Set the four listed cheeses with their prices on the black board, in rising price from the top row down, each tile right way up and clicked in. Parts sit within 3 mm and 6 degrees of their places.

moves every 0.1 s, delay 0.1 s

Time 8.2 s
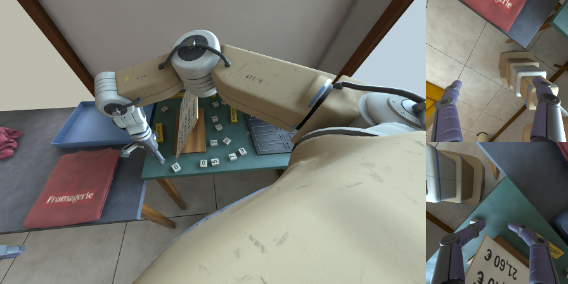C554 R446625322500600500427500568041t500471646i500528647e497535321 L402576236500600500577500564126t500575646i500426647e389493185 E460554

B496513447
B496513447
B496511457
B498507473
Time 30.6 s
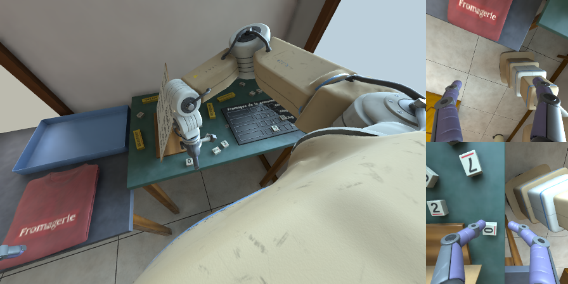C554 R484632323500600500521500402040t500471646i500528646e526538344 L402577236500600500577500564126t500575646i500426647e388493185 E460554

R483509482
R488509486500500500500
R497507494
R502504499
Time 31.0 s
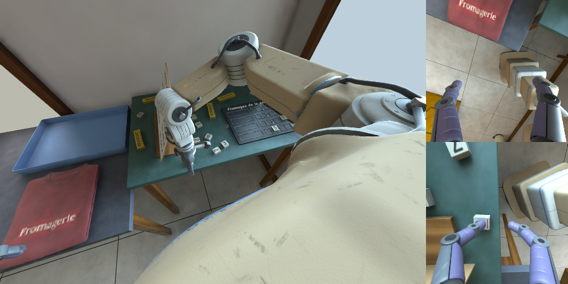C554 R479636318501600500520499402040t500472646i500528646e520541341 L402577236500600500577500564126t500575646i500426647e389493185 E460554

R505502499
R511502497
R516502495
R520502494
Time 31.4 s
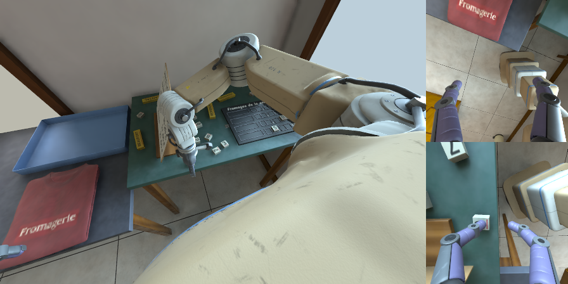C554 R481636317500600500520500402040t500472646i500528646e520542342 L402577236500600500577500564126t500575646i500426647e388493185 E460554

R520501494
R515498496t500499500
R506494501e503493502
R495491514t500499500
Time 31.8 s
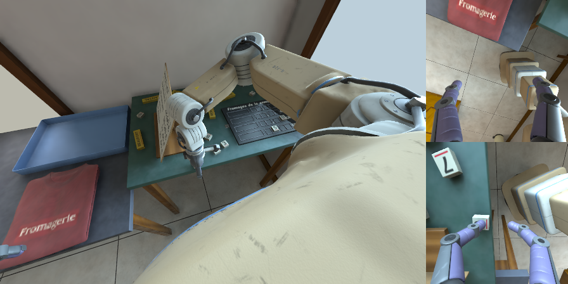C554 R487635315500600500520500402041t500471646i500528646e524542344 L402577236500600500577500564126t500575646i500426647e388493185 E460554

R489491524t500500501
R493494518
Rt500501500
R501499500
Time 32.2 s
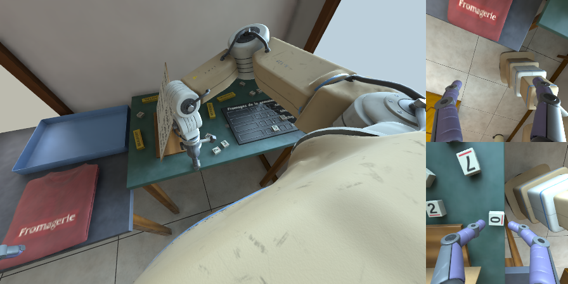C554 R484632323501600499520499402041t500471647i500528646e525538344 L402576236500600500577500564126t500575646i500426647e389493185 E460554

hold
R501500499
R502505500
R502510500
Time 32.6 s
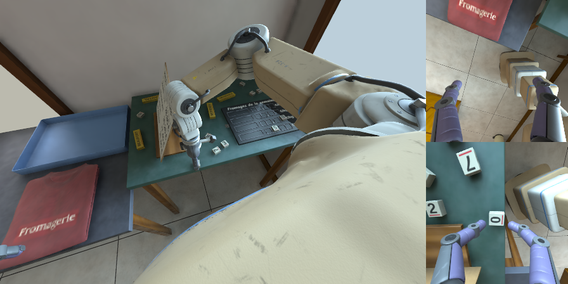C554 R484633323501600499520499402040t500471646i500528646e525538344 L402576236500600500577500564126t500575646i500426647e389493185 E460554

R502511500
R502509499t500505500i500496500
R501505499
Rt500505500i500496500
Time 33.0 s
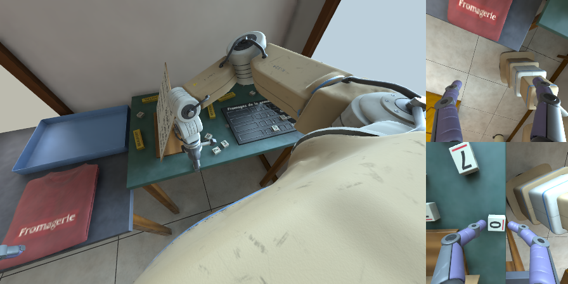C554 R484638322501600499520499402037t500474646i500527646e525541344 L402576236500600500577500564126t500575646i500426647e389493185 E460554

R501500500t500505500i500496500
Rt500505500i500496500
Rt500501500i500499500
Rt500512496i500481494
R501497499t500524489i500464483
R501490499t500533482i500454472
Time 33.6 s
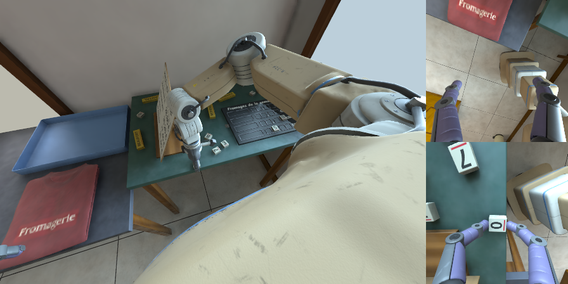C554 R484638323501600499520499402029t500478646i500523646e525542344 L402576236500600500577500564126t500575646i500426647e389493185 E460554

R502481500i500456473
R510474504500499500500t500532483i500454472
R520472509500498500500
R532477516500496500500
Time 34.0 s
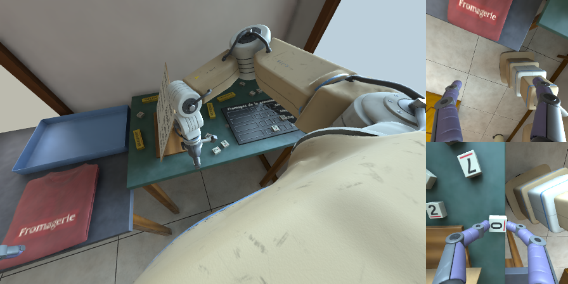C554 R486631323500600500521500402025t500480645i500522646e528537345 L402576236500600500577500564126t500575646i500426647e389493185 E460554

R542484520500495500500
R549490524500494500500e550490508
R553494526500494499500
R554495526499494499500
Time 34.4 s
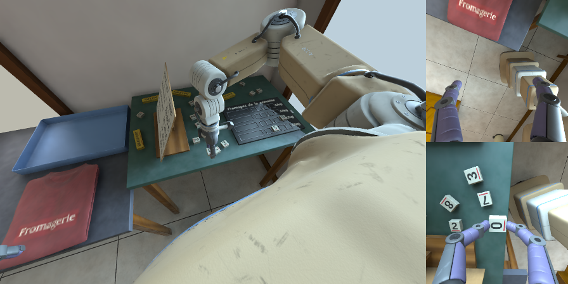C554 R502624332500600500528500404025t500480645i500522646e546531350 L402576236500600500577500564126t500575646i500426647e388493185 E460554

R552497525500494499500
R553498526500494499500
R553499525500494500500
R551500524500494500500
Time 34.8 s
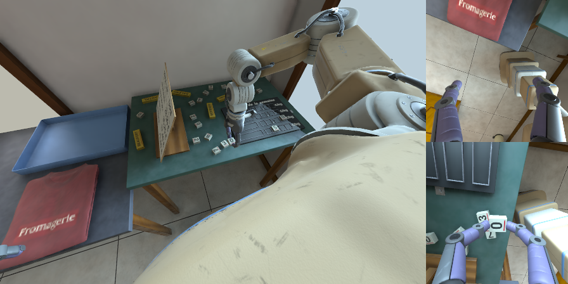C554 R525623343500600499536499407025t500480645i500522646e573532348 L402576236500600500577500564126t500575646i500426647e388493185 E460554

R547500522501495499500
R537501518501496499500
R528501513501496499500
R518500508
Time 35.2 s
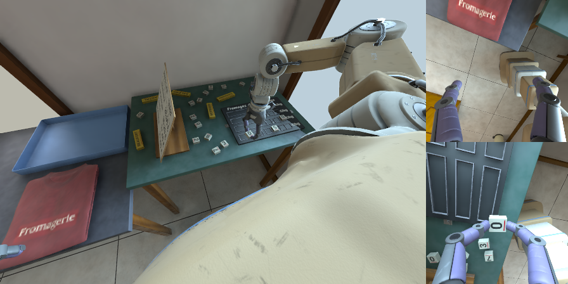C554 R545624353500600499543499410025t500480645i500522646e592535340 L402576236500600500577500564126t500575646i500426647e388493185 E460554

R509499504
R503499501500499500500
hold
hold
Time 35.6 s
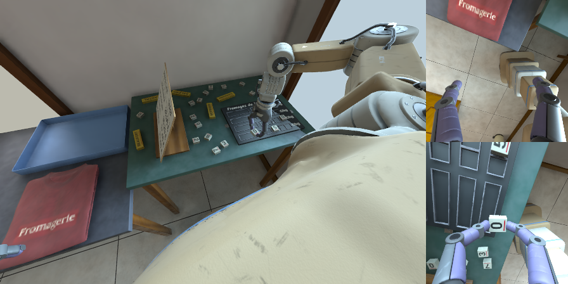C554 R551624356500600499546499411025t500480645i500522646e595535338 L402576237500600500577500564126t500575646i500426647e388493185 E460554

hold
hold
R499498498
R499498497
R499498498
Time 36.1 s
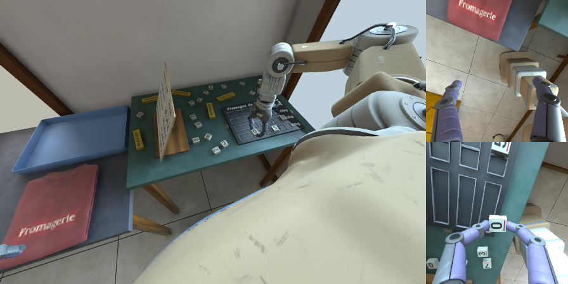C554 R550624356500600499546499411025t500480645i500522646e595535338 L402576236500600500577500564126t500575646i500426647e388493185 E460554

hold
hold
hold
B503492500
B507478500
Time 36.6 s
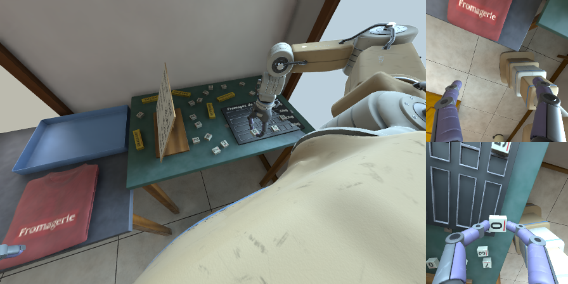C554 R550624356501600500546499411025t500480645i500522646e596535339 L402576237500600500577500564126t500575646i500426647e389493186 E460554

B511465500
R504502503 B514457500
B514456501
B512462501
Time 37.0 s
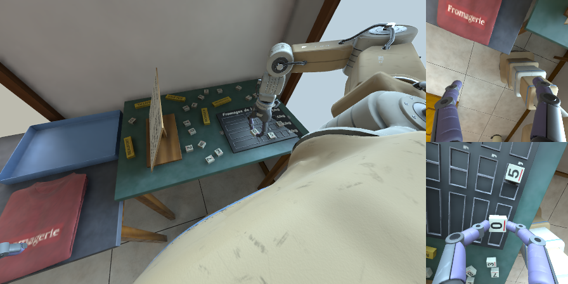C554 R550625356500600499546499411025t500480645i500522646e595535337 L402576237500600499577500564126t500575646i500426647e388493185 E460554

B507477500
B504491496
B506495484
B513492467
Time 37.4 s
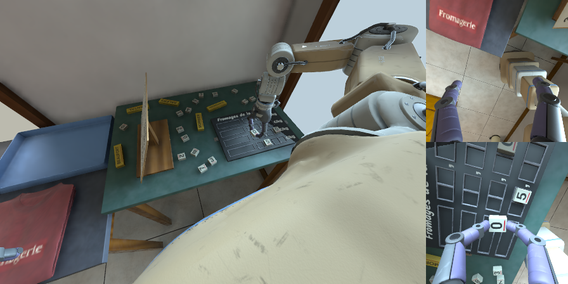C554 R549623355501600500546500411025t500480645i500522646e595535339 L401576236500600500577500564126t500575646i500426647e387494184 E460554

B519488453
B521486446
B520486448
B516489459
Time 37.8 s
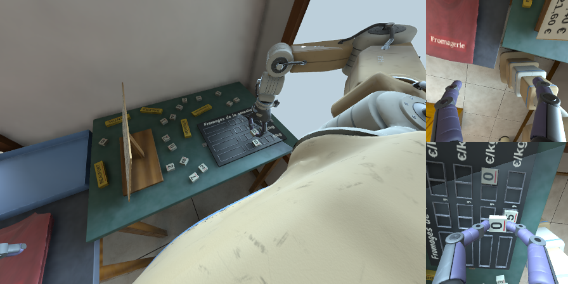C554 R550624356501600499546499411025t500480645i500522646e593535338 L402576237500600499577500564126t500575646i500426647e389493181 E460554

B509494476
hold
hold
hold
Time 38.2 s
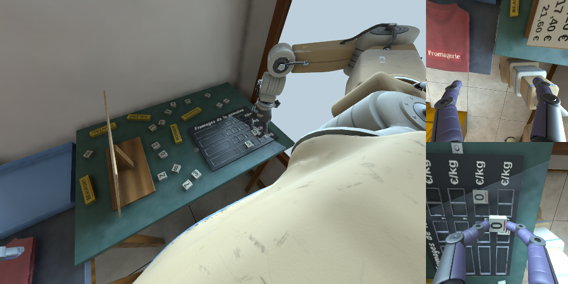C554 R550624355500600500546500411025t500480645i500522646e595535338 L402576236500600500577500564126t500575646i500426647e388493184 E460554

hold
hold
hold
hold
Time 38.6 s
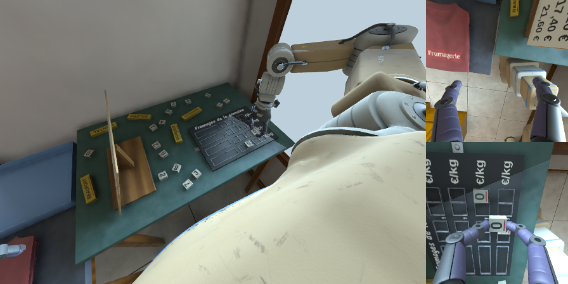C554 R550624356500600499546499411025t500480645i500522646e595535338 L402576236500600499577500564126t500575646i500426647e388493185 E460554

hold
hold
hold
R510503500
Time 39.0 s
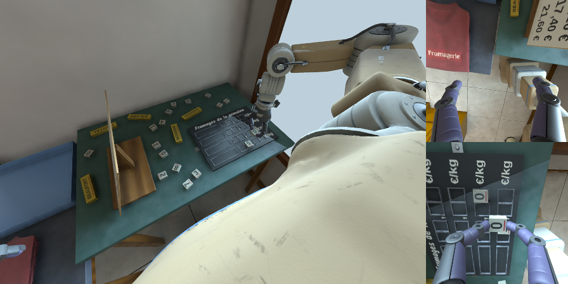C554 R550624356500600499546499411025t500480645i500522646e595535338 L402576237500600500577500564126t500575646i500426647e388493185 E460554

R520508500500499500500
R526510500
R525509501500499500500
R518507501
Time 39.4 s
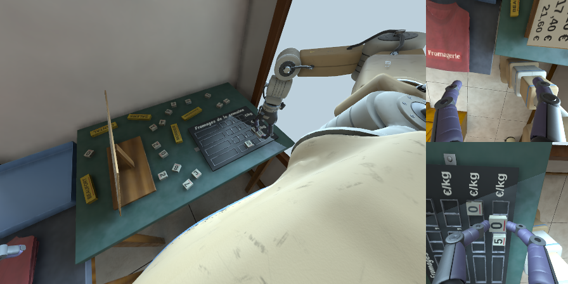C554 R559628356500600499547499412025t500480645i500522646e600537334 L402576236500600500577500564126t500575646i500426647e388493185 E460554

R510504499501499500500
R504501499
hold
Rt500531485i500454471
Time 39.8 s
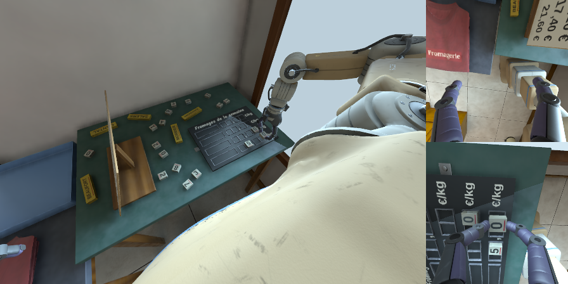C554 R563630357500600500548500412025t500480645i500522646e603538331 L402576237500600500577500564126t500575646i500426647e388493185 E460554

hold
hold
R499502499500501500500
R499507499500502500500
R499508499
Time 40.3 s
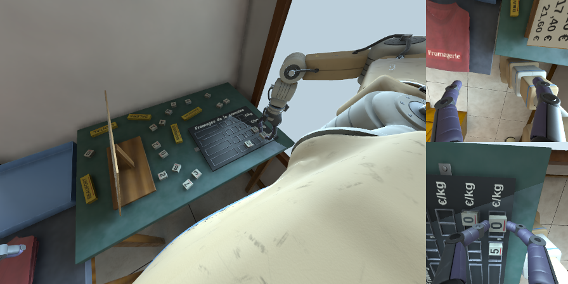C554 R562631357500600500547499412025t500480645i500522646e602539332 L402576237500600500577500564126t500575646i500426647e388493185 E460554

R499506499
R500505499
R500505499
R500506499
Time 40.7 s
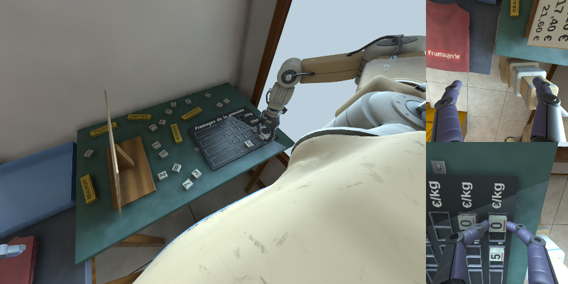C554 R562635357500600499546499411025t500480645i500522646e602539333 L402576237500600500577500564126t500575646i500426647e388493185 E460554

R500507499
R500507499
Rt500532483i500455474
hold
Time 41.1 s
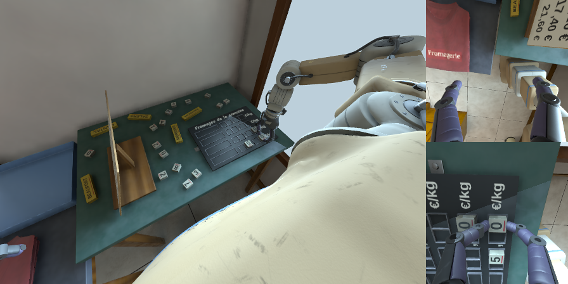C554 R562636358501600500546500411025t500480645i500522645e601539334 L402576237500600500577500564126t500575646i500426647e388493186 E460554

hold
R500502498t500525489i500464483
R500499498t500508497i500486496
R500497498t500499500i500501500
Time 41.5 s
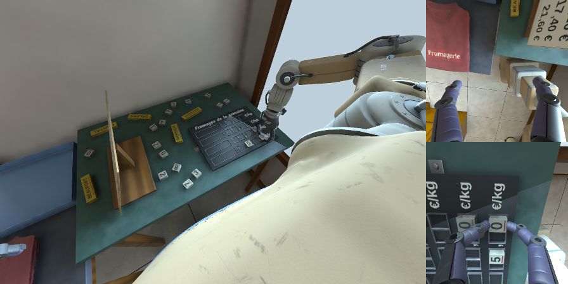C554 R562636358501600499546499411025t500481645i500522645e601539334 L402576237500600500577500564126t500575646i500426647e388493186 E460554

R500495498t500497500i500502500
R500489498t500495500i500504500
R498482498t500497500
R491480493500499500500t500496500i500502500
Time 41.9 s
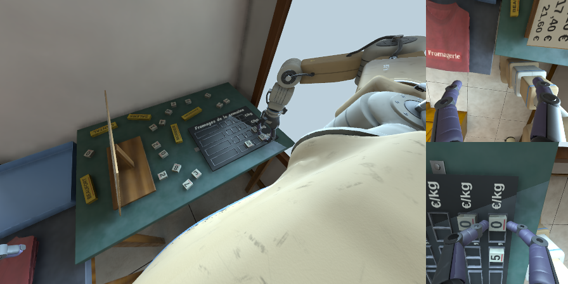C554 R562633357500600500546500411033t500476645i500526646e602539332 L402576236500600500577500564126t500575646i500426647e388493185 E460554

R481481487500498500500t500497500
R468483481500497500500t500497501i500501501
R458486474500495499500
R452490470499494499500e460489525
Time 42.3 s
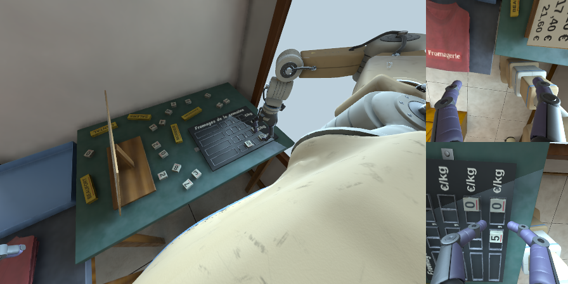C554 R554626352500600500549500413038t500473645i500527646e599537335 L402576237500600500577500564126t500575646i500426647e388493185 E460554

R449492469499494500500t500499500i500501500e451489526
R448494467500494501500e446489524
R448497466500494501500e437488520
R448499467499494500500e431489515
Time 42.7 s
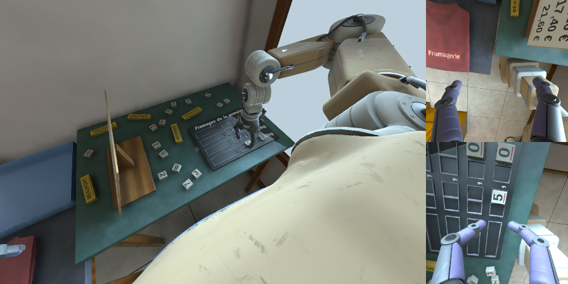C554 R529623337501600500558500418041t500471646i500528647e572531348 L402576237500600500577500564126t500575646i500426647e388493185 E460554

R448501468499494500500e430494508
R448503468499495501500
R448505467500495501500
R452508470500494501500
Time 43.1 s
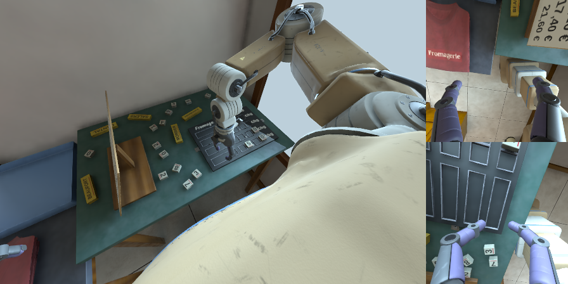C554 R509624325501600500564499423041t500471646i500529647e548530350 L402577236500600500577500564126t500575646i500426647e388493185 E460554

R456510473500494501500
R466511478500496501500
R476510483500497501500
R485507490
